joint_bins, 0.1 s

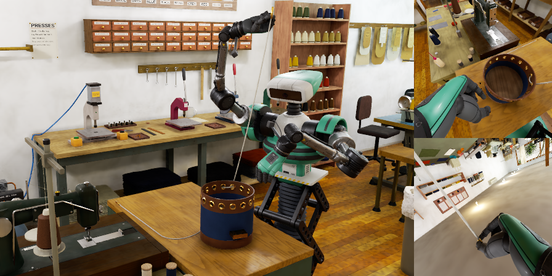R joints 121 7 -29 53 132 -57 -135, 389 66 1734, 41 78 48, -85 51 -10, 0, tips 16 37 124, 16 56 126, 7 45 63, -10 43 56, -22 42 51. L joints 82 42 -51 79 90 -94 27, 538 169 1140, -43 -30 -85, -89 33 33, 8, tips 15 -30 125, 15 -64 126, 7 -43 74, -10 -40 66, -22 -39 60. Torso joints 296. Base. Camera 1899 1003 1708, -75 -61 -25, -64 77 2

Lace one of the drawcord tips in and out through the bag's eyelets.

124 134 125 138 125 126 138 0 128 128 128 128 128 128 128 128 128 128 128 128 128 128 128 128 126 127 127 129 127 126 22 128 128 128 128 128 128 128 128 128 128 128 128 128 128 128 128 128 128 128
